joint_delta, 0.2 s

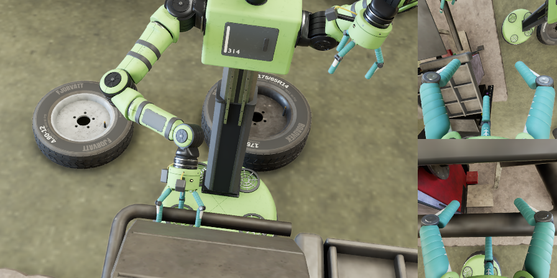R joints 69 32 -69 95 -148 74 29, 666 -130 1191, 75 1 -66, 35 -86 37, 102. L joints 163 34 -128 69 -32 109 -44, 402 221 1572, 10 -22 -97, -97 -25 -4, 102. Torso joints 932. Camera 1470 -75 2590, -62 0 -79, -11 99 8

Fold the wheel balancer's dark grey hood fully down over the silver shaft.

R521531519598529578521500 L501501500502500499501500
